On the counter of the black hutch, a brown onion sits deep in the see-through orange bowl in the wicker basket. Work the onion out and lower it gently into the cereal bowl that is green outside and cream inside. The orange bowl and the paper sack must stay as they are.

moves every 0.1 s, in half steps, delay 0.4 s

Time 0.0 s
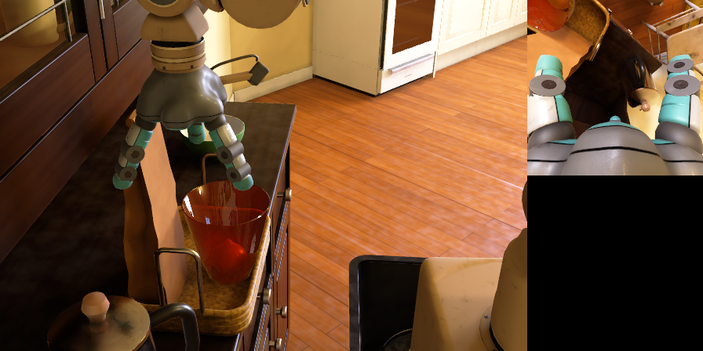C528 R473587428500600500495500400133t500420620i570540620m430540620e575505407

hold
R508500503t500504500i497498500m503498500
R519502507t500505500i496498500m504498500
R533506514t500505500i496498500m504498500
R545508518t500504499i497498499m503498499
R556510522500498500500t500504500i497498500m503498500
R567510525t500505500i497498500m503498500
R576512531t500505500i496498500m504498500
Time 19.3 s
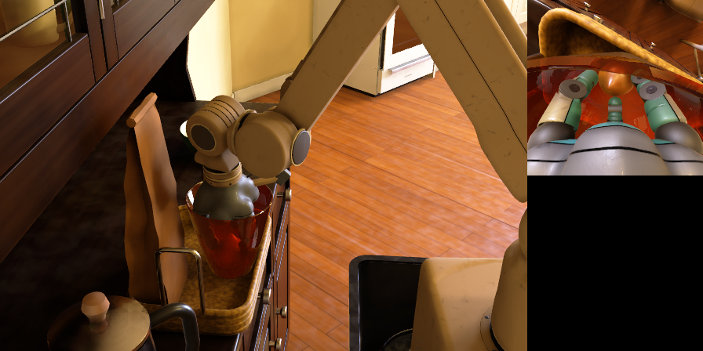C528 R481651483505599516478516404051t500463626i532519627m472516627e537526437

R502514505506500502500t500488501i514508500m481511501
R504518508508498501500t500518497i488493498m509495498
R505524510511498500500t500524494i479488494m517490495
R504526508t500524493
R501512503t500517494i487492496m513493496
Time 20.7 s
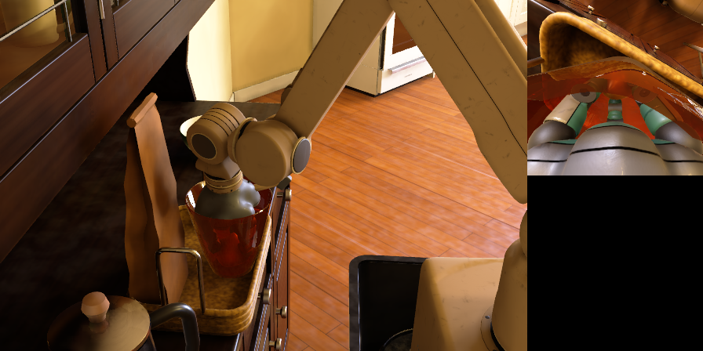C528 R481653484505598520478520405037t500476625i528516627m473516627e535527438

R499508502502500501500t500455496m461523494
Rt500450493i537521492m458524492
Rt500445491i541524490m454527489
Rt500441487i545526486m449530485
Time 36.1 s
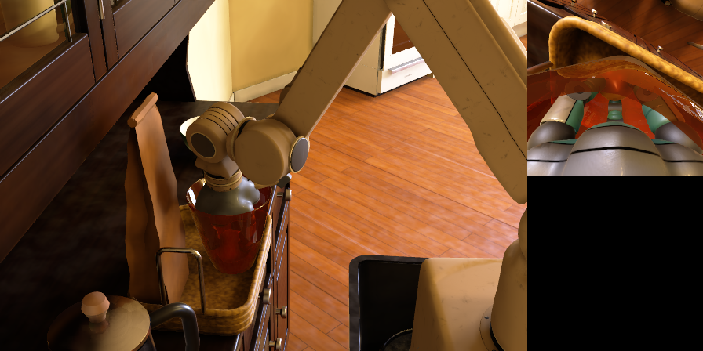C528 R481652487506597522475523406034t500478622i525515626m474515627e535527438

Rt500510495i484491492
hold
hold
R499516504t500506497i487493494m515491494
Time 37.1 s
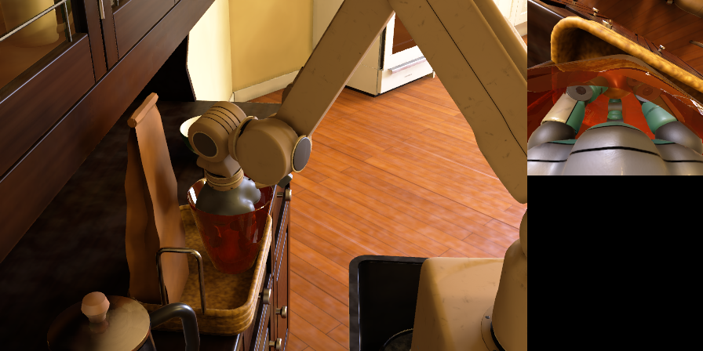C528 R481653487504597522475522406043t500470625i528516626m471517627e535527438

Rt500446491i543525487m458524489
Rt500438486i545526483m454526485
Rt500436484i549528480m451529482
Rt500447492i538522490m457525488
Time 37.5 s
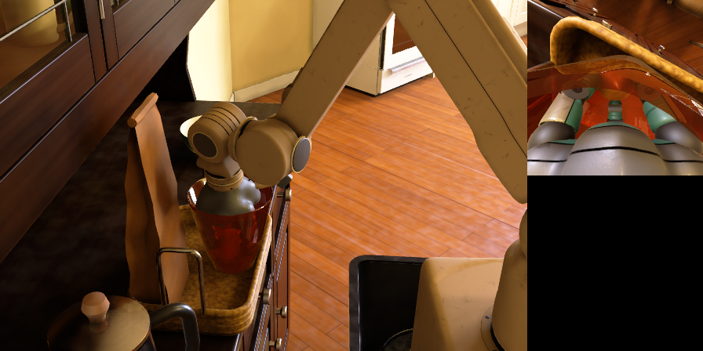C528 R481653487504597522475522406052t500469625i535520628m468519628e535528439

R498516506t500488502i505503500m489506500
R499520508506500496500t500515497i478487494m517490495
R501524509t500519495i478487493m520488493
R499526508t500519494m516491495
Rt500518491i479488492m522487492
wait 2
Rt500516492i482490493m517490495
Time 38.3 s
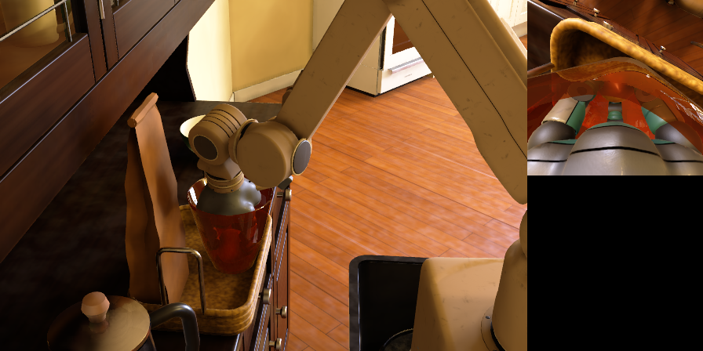C528 R482654488504597523475524406043t500473626i529516627m470517627e534528439

Rt500502498i494497498m508495498
Rt500482502i516509501m486508501
Rt500459499i534520496m468518496
R498522506t500451496i538522493m465520494
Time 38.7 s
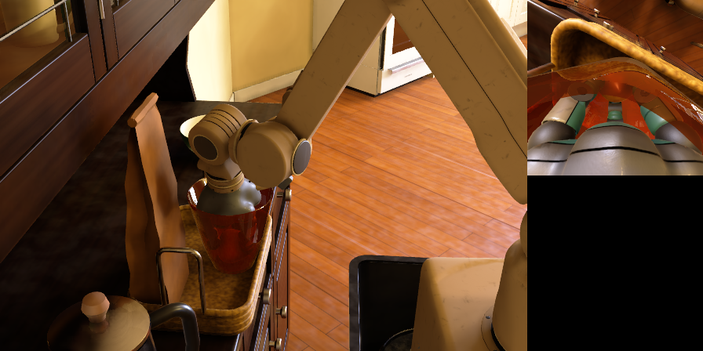C528 R482654488505597523475523406042t500472625i528516627m470517627e534528439

Rt500450496i536521494
Rt500447495i539522493m463521493
Rt500442491i543525489m459524490
Rt500438488i546526486m455526487
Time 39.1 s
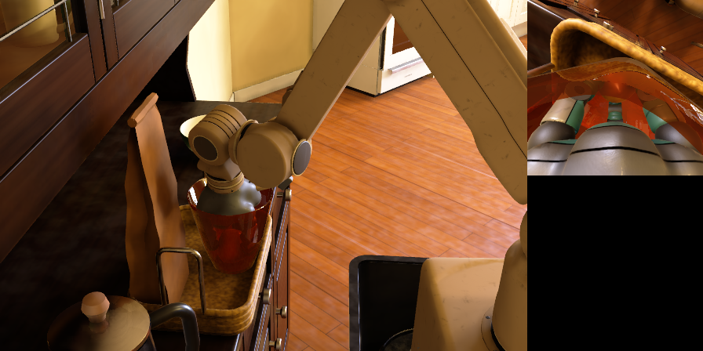C528 R482654488505597523475524406046t500472625i531518627m469518628e534528439

Rt500431483i548528482m451529483
Rt500437488i543525487m455526488
R497522508506500496500t500487502i499499500m499501500
R499522510t500517492i476486491m520489492
R499526510i475486491
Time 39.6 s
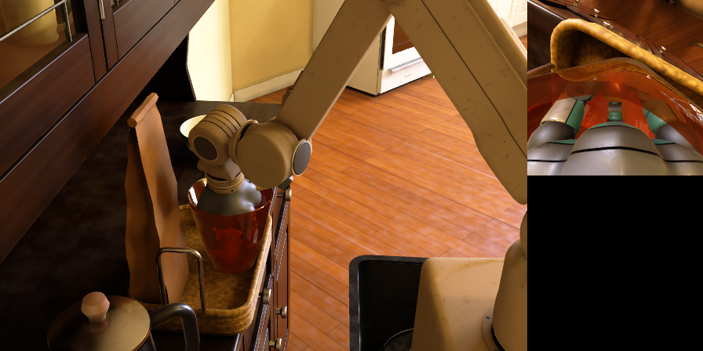C528 R482654488505597523475524406047t500472625i533519628m470517627e534528439

R499530508t500517492i476486491m521488491
R497532508
hold
hold
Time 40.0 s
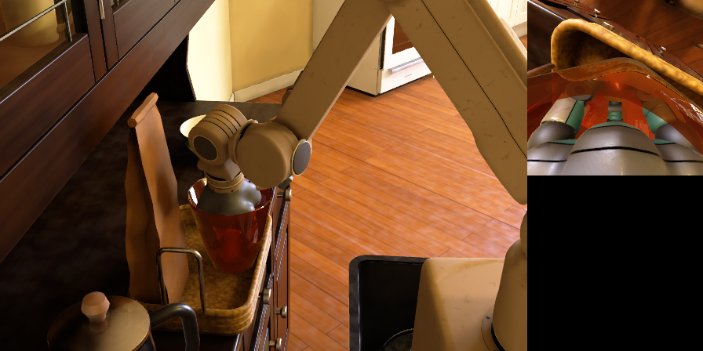C528 R482654488505597524475524406044t500473624i531518628m470517627e534528439

Rt500514494i481489493m518490493
Rt500503499i489494497m509495497
Rt500483502i511506500m488507500
Rt500459500i529517497m469518497
Rt500450496i534520494m464521494
Rt500449496
Rt500448495i535520493m465520493
Rt500441491i539523491m461523491
Rt500436488i544525488m457525488
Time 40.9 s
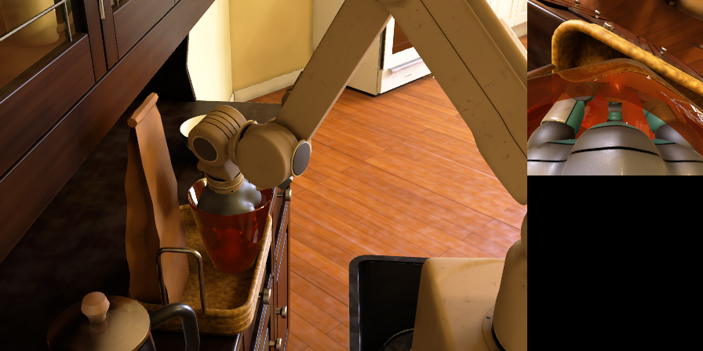C528 R482654488505597524475524406047t500473625i532518628m468518628e534529439

Rt500430483i548528485m453527485
Rt500426479i552530481m449529481
R497530508t500468502i512507500m487507500
R499524510506500496500t500506497i479488492m519489493
Rt500517492i477487491m523487491
R499532510
R499536510
R499538508
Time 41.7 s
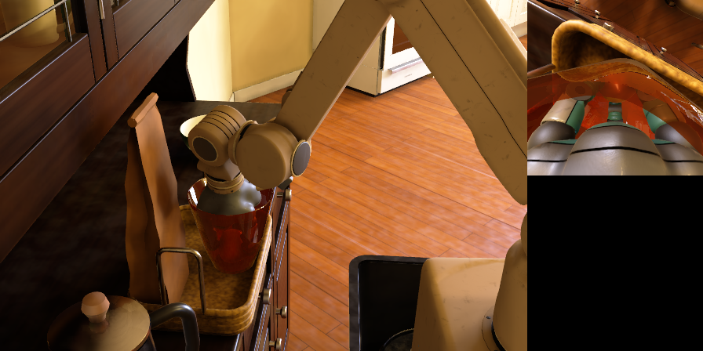C528 R482654488506597524475525406045t500473625i531518628m469518628e534529439

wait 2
Rt500514494i481489494m520488493
Rt500501500i491495498m508495498
R497538509t500480503i513507500m486508500
Rt500456499i528516497m467519496
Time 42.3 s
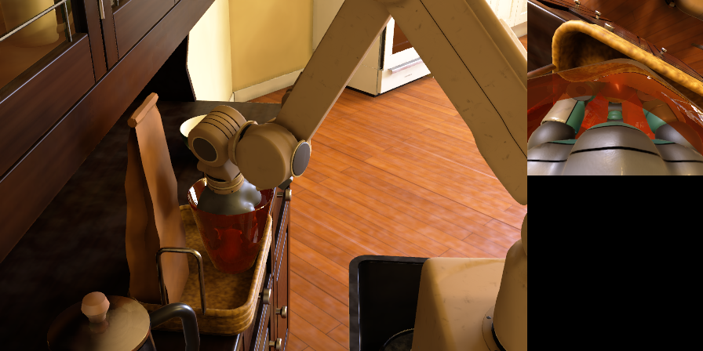C528 R482654488506597524475525406044t500474625i531518628m470517627e534529439

Rt500451497i537521493m464521494
Rt500452497m466520493
Rt500448496i537522492m464521493
Rt500443493i542524489m460523490
Rt500436489i546526486m456526487
Rt500432485i549528482m452528484
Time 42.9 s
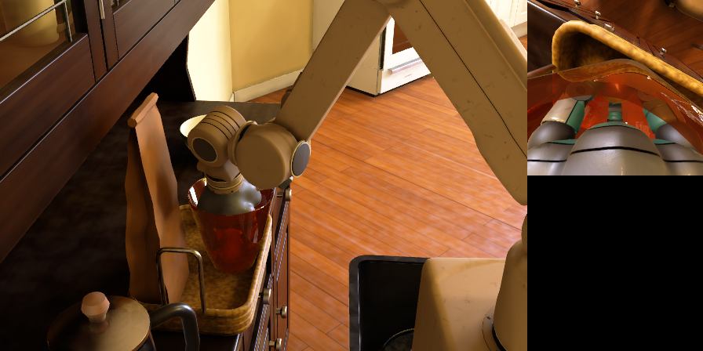C528 R482654488506597524475525406047t500473625i533519628m468518628e533529439

Rt500426479i553530478m448530480
R499532510t500479503i507504500m494503500
R498526512507500498500t500514494i477487492m522487492
Rt500517492i476486491m524486491
R498536512
R499540510
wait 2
R498528506503500499500
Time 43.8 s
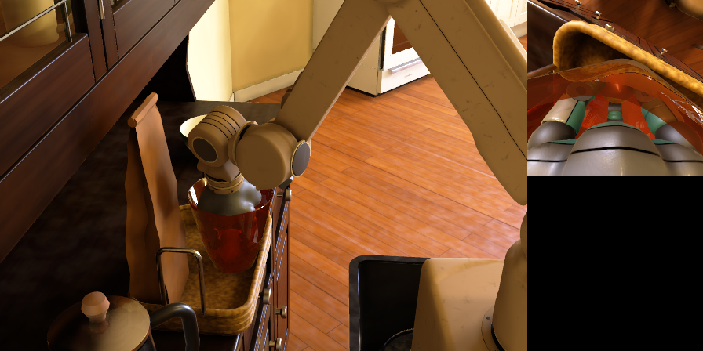C528 R482654488506597525475526407044t500474624i531518627m470518627e534529439

R499518502500500500500
R500510500
R499506502
R499502502
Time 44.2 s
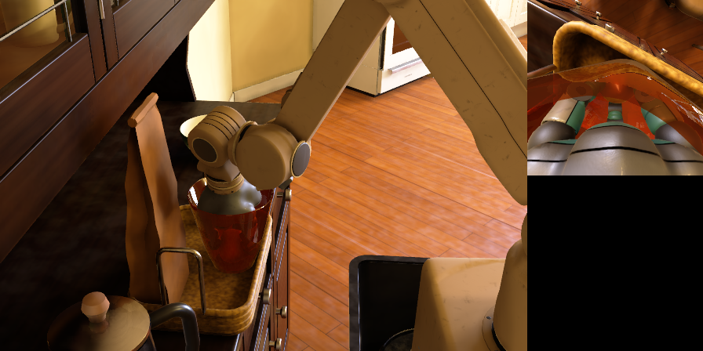C528 R482654488506597524475525406044t500474624i531518627m470518627e534529439

R499500502
R499498502
R500496500
R500496500
R499498502t500512494m522487491
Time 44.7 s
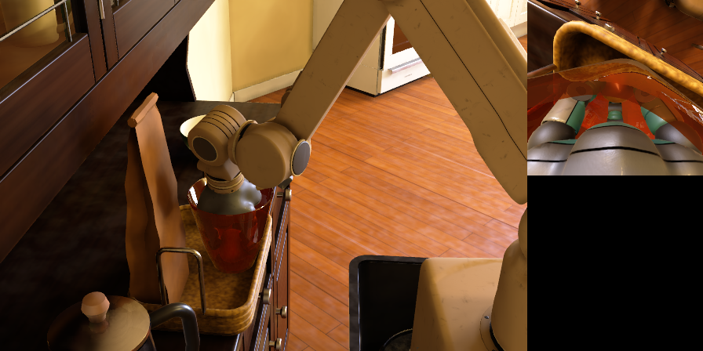C528 R482654488506597524475525406043t500475624i530518627m470518627e534528439

R499498502
Rt500510495i480489492m522487491
hold
hold
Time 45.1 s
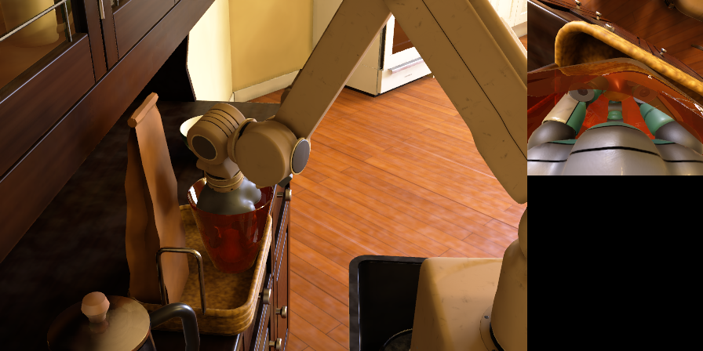C528 R482653488506597525475525406037t500479622i528516627m471517627e535528438

R502498501i480490492m522488491
R502496501i480490492m522488491
R502494501t500508496i480491492m522488491
R500494500t500506497i481491492m521489491
Ri482492492m521489490
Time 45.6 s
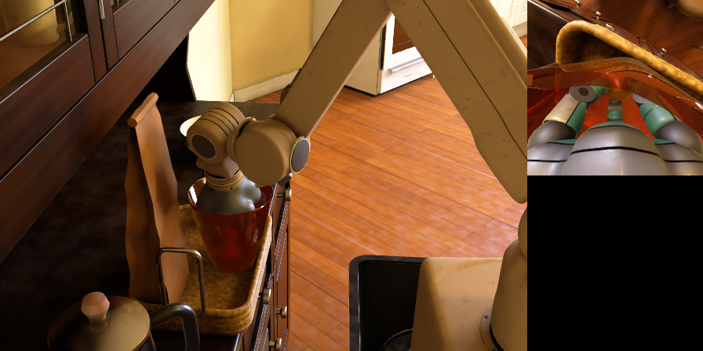C528 R482653488506597525475525406035t500480622i527516627m472516627e535527438

Ri485494493m518490491
Ri487494493m515492492
Ri486494494m514493493
Rt500500499i488495495m512494494
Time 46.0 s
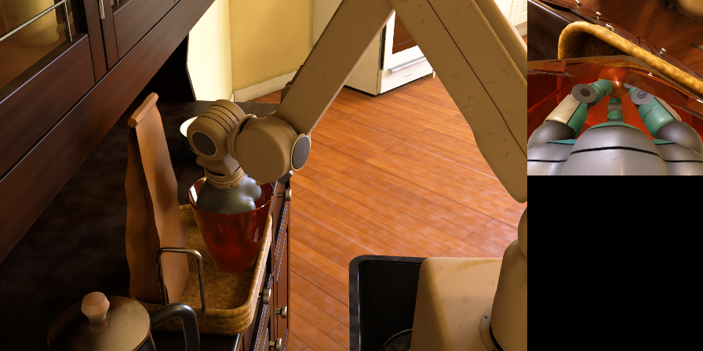C528 R482651488506597524475525406022t500486619i521512625m478513625e536526438

Rt500491504i496500499m504499499
Rt500469508i517511503m483510503
Rt500447505i534520500m467519501
Rt500447498i543525495m453527494
R499502502t500457495
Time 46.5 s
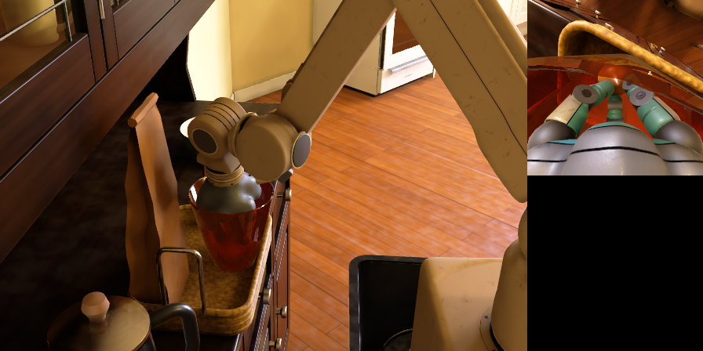C528 R482651488505597524475524406021t500485619i521512625m479512625e536526438

Rt500460496m465520491
Rt500455494i535520491m462522489
Rt500450491i539523488m458524486
Rt500445488i543525485m455526483
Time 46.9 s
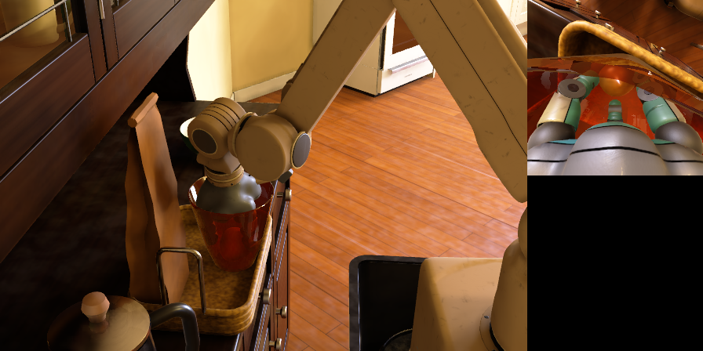C528 R482651488505597524475524406057t500464625i535520628m465520628e536526438

Rt500441484i546526482m452528479
R499510502t500471500i525515496m472516495
R497520501503500499500t500511498i494497499m503498499
R496528501t500520495i476486493m524486493
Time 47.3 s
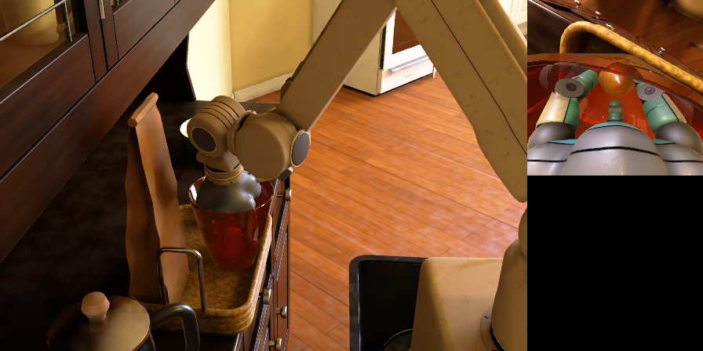C528 R482650488506597523475524406059t500463625i535520628m464521628e536526438

R496532501501500498500t500521494
R496520501t500517496m517490495
R498516499t500510495i482490493m518489492
Rt500510494i482489492m519489492
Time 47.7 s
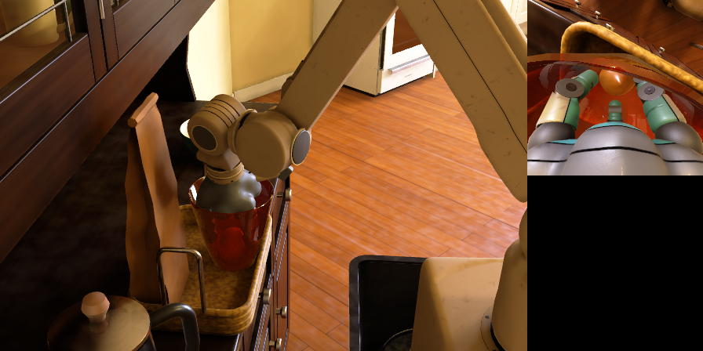C528 R482651488506597523475523406053t500466625i533519628m467519628e535527438

R498516499503500499500
hold
hold
Rt500508495i482489492m517490492
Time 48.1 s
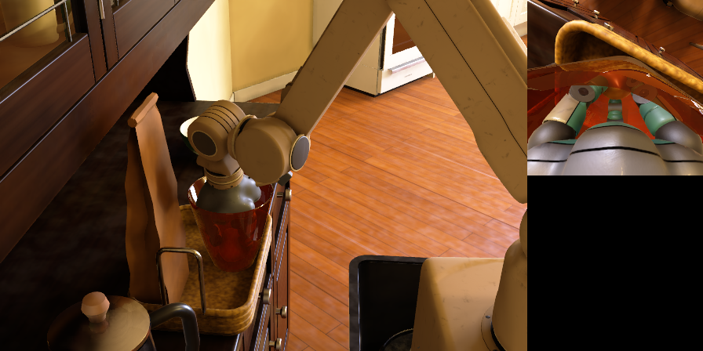C528 R482653489505597523475523406035t500478623i526515627m474515627e535528439

Rt500498500i491495497m507496497
Rt500479505i512507501m487508501
Rt500458504i529517499m466520498
Rt500452499i538522494m458524493
Rt500453495
Rt500456496i535520493
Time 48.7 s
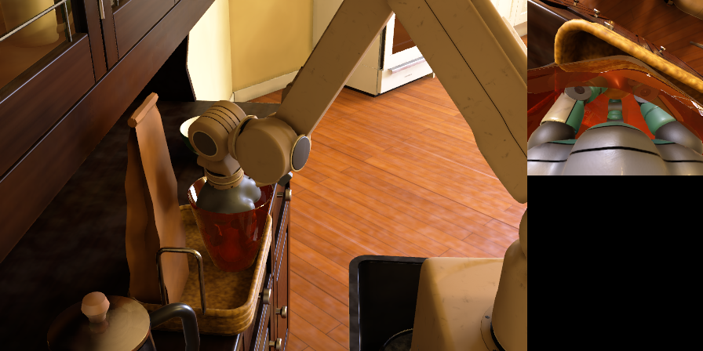C528 R482653488505597522475523406040t500474623i528516627m473516627e535528439

Rt500448492i538522490m459524489
Rt500441488i542524488m455526486
Rt500434483i545526485m451528483
Rt500429478i549528481m448530479
R499514502t500475501i514508499m482510499
R499520504508500496500t500505500i486492497m511494498
R501524504t500519494i478487493m521488493
R498528506t500520494
R497524501t500518492i480489492m521488492
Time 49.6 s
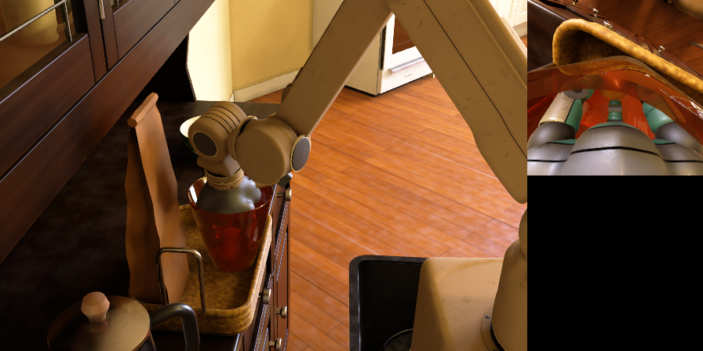C528 R482653488505597522475522406052t500468625i534519628m467519628e535528439

Rt500518491i479488491m522487491
R497524501
hold
hold
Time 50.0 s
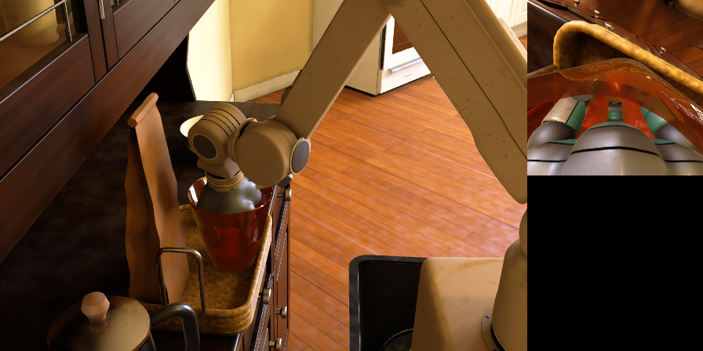C528 R482654489505597523475524406043t500472626i529517627m470517627e534529439

Rt500514494i484491495m517490495
Rt500497500i497498499m504498499
Rt500475502i519511500m482511500
Rt500457499i534519496m468519496
Rt500453497i537522494m464521494
Rt500454497i534520493
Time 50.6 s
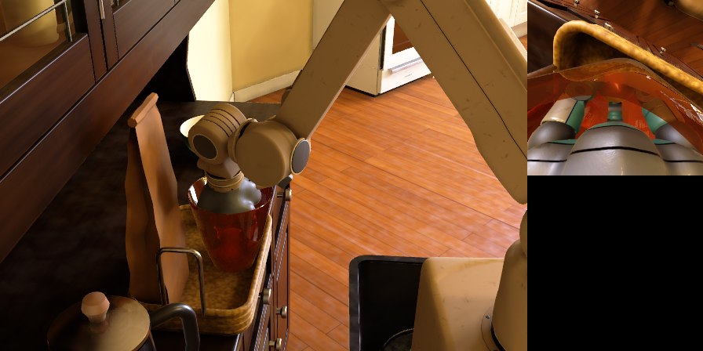C528 R482654489505597523475524406044t500472625i529517627m470517627e534529440

Rt500450495i537521492m463521492
Rt500445492i541524489m459524489
Rt500438488i545526486m455526486
Rt500433485i548528483m451528483
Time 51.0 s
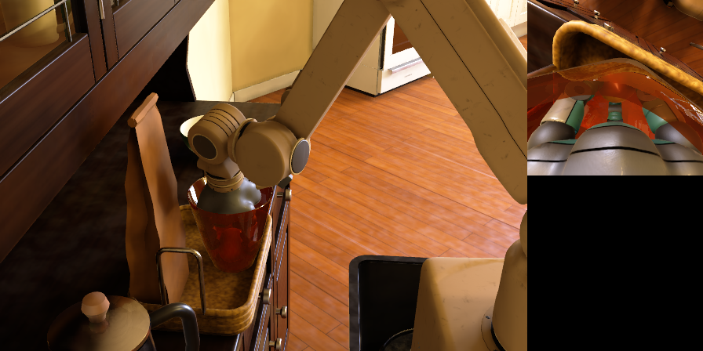C528 R482654489506597523475523406048t500471625i533519628m468519628e534529440

Rt500443491i542524488m458524488
Rt500486502i510506500m493504500
R498522506507500498500t500512495i482490495m516491495
R498524506t500513495i479488493m517490495
R499528504i482490495m517490495
R499530504t500517492i478487491m523487491
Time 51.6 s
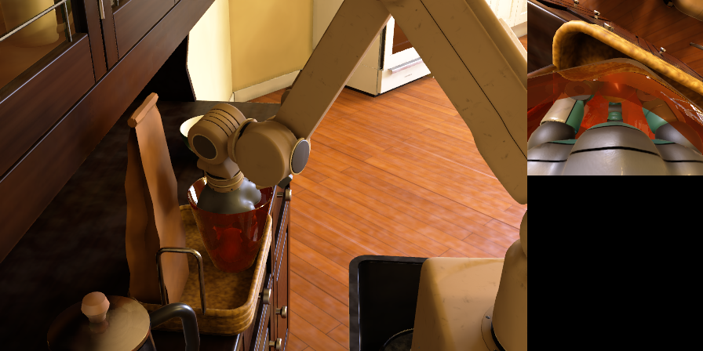C528 R482654489506597523475523406048t500471625i533519628m468519628e534529440

hold
hold
Rt500514494i482490494m518490494
Rt500501499i492495498m509495498
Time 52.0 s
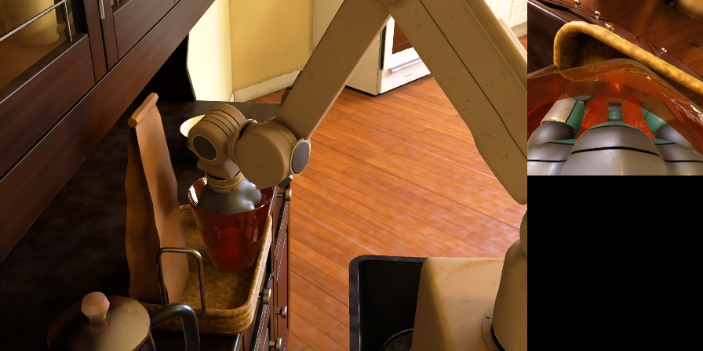C528 R482654489506597524475524406044t500473625i530517627m469518628e534529440

Rt500481502i514508500m487507500
Rt500457499i533519496m469518496
Rt500453498i538522493m465520494
Ri535520493
R497530503505500498500t500451496i536521492m464521492
Rt500444493i541524490m460523490
Rt500439490i547527487m456526487
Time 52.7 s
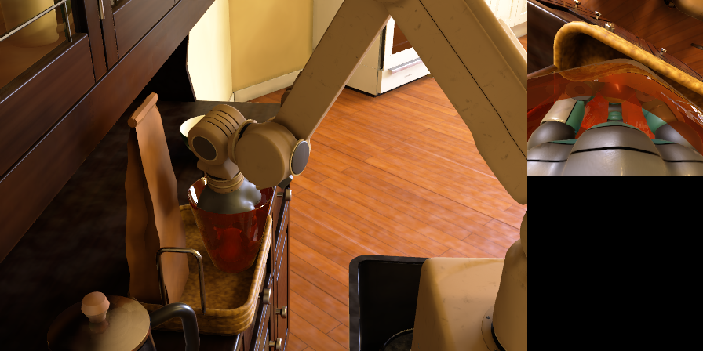C528 R482654489506597524475524406048t500472625i532519628m468519628e534529440

Rt500433485i551529483m452528483
Rt500428481i553531479m448530480
R498528506t500479502i510506500m490506500
R498524506507500498500t500516493i477487492m523487492
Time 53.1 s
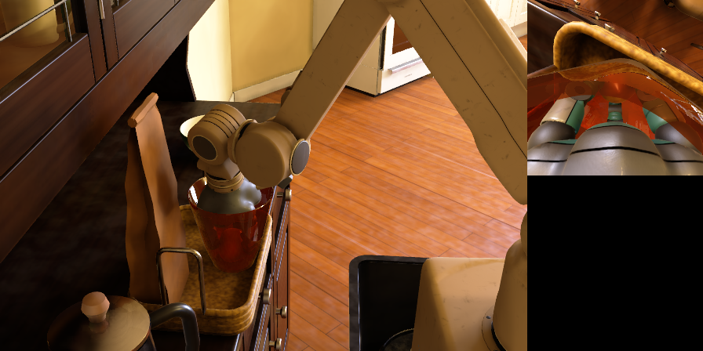C528 R482654489506597524475524406047t500472625i532518628m468519628e534529440

Rt500517492i476486491m524486491
R498528506t500517492
R498530506
hold
hold
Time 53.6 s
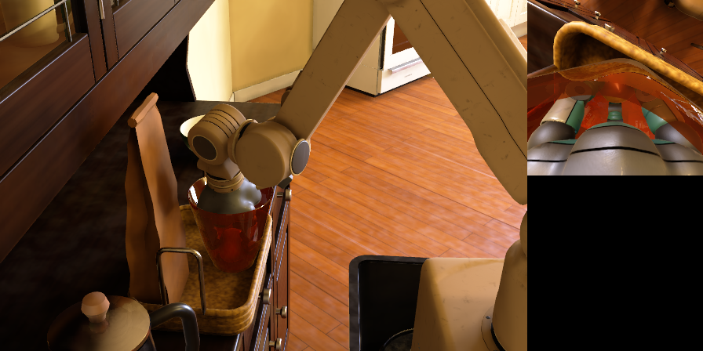C528 R482654489506597524475525406044t500473624i530517627m469518627e534529439

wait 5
R499518504503500499500
R500510500500500500500
R500504500
R500502500
R500500500
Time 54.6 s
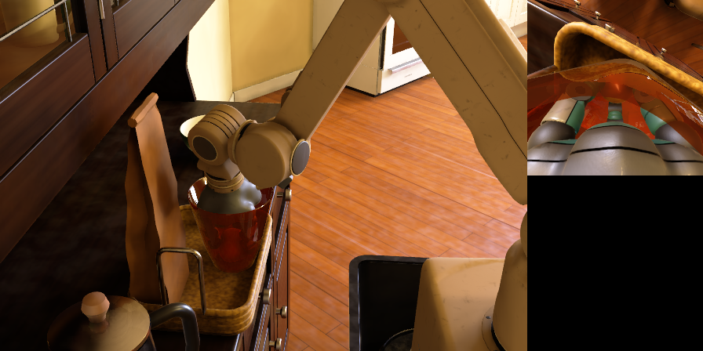C528 R482654489506597524475524406043t500473624i530517627m469518627e534529440

R500498500
R500496500
R500496500
R500498500t500511495
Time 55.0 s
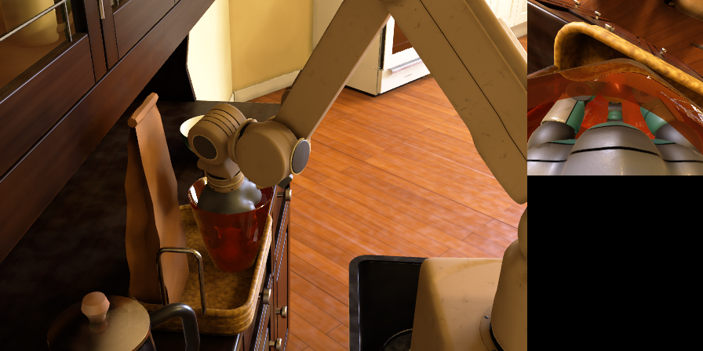C528 R482654489506597524475524406042t500475624i529517627m469518627e534528439

R499498502
hold
hold
R500500500t500507496i482491492m521489492
